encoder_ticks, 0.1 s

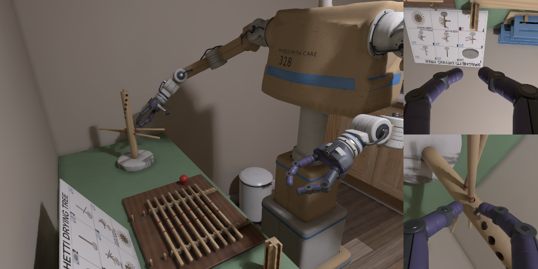R joints 19 66 -33 66 -23 3 29, 498 -598 211, 77 3 -64, 49 62 62, 18, tips 0 -18 146, 0 17 146. L joints -33 12 -5 140 0 -42 -74, 359 255 284, 89 -11 -44, 7 99 -11, 18, tips 0 17 146, 0 -17 146. Torso joints 684. Base. Camera 792 621 654, -42 -82 -39, -88 48 -5
2269,2801,1674,2800,1789,2085,2382,18,0,-18,146,0,17,146,1671,2189,1994,3642,2043,1570,1203,18,0,17,146,0,-17,146,684,0,0,2048

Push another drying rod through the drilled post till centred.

2304,2763,1656,2751,1783,2094,2347,19,0,-18,146,0,18,146,1670,2189,1994,3642,2043,1571,1203,19,0,18,146,0,-18,146,684,0,0,2048
